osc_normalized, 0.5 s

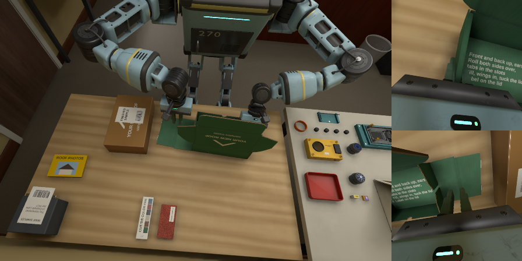R 475 -164 107, 7 0 -100, -8 -100 -1, 15. L 502 143 29, 57 -6 -82, -10 -99 0, 9. Base. Camera 893 -110 805, -48 3 -88, -4 100 5

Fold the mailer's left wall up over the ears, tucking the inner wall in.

[0.013, -0.409, -0.307, 0.010, 0.078, -0.003, 0.99, 0.015, 0.148, -0.037, 0.000, 0.000, 0.000, 0.93, 0.000, 0.000, 0.000]
